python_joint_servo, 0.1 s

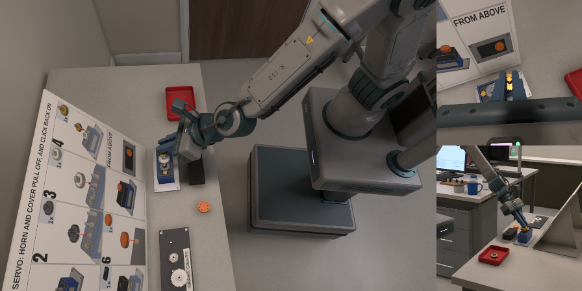R joints -29 27 -1 115 -98 22 -58, 616 202 90, 72 -5 -69, -6 -100 0, 9. Torso joints 424. Camera 512 528 688, -5 -50 -87, -99 -5 9
arm.servo_j([-0.514, 0.463, -0.026, 2.015, -1.709, 0.386, -1.007])
arm.gripper.move(0.009)
torso.move(0.424)

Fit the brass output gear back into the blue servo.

arm.servo_j([-0.515, 0.463, -0.025, 2.019, -1.719, 0.387, -0.995])
arm.gripper.move(0.000)
